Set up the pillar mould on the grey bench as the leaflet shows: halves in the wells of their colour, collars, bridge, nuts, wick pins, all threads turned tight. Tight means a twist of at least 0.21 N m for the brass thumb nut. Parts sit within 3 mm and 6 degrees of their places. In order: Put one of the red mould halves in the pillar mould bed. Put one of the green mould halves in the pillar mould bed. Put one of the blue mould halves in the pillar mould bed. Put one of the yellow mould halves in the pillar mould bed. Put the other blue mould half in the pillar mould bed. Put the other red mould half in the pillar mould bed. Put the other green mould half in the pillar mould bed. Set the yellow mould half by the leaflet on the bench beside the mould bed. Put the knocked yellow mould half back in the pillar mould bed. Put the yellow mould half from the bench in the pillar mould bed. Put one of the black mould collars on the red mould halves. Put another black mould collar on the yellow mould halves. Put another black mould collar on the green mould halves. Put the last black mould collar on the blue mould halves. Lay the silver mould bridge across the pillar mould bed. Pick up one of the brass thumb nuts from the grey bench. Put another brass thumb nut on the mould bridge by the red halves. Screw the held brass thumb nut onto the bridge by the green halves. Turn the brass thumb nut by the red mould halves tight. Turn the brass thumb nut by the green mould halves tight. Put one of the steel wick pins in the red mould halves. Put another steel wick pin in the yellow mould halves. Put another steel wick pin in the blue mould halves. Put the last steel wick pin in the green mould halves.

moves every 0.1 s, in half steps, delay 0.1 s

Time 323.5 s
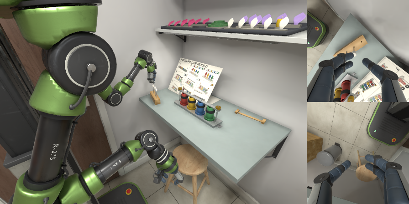C532 R506658341510599503413507548034t500474646i512525646m488525647e420599292 L490616520505599511539488591021t500519646i512482647m488482647e427606446

L494534495
L492548494
L494548495
L497534496498500499500
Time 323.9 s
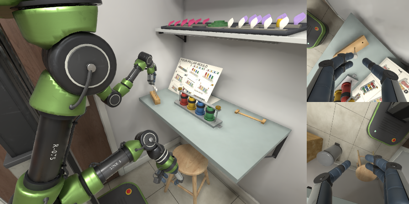C532 R506658341510599503413507548034t500474646i512525646m488525647e420599292 L490620519505599511539488591021t500519646i512482647m488482647e426607444

hold
hold
L498502499500500500500t500495500i500505500m500505500
Lt500494500i500506500m500506500
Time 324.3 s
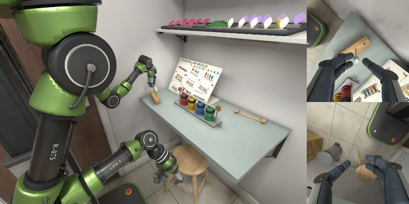C532 R506658341510599503413507548034t500474646i512525646m488525647e420599292 L490625519505599510539489592021t500519646i512482647m488482647e424608443

Lt500494500m500506500
Lt500494499i500506499m500506499
Lt500494500i500506500m500506500
Lt500494500i500506500m500506500
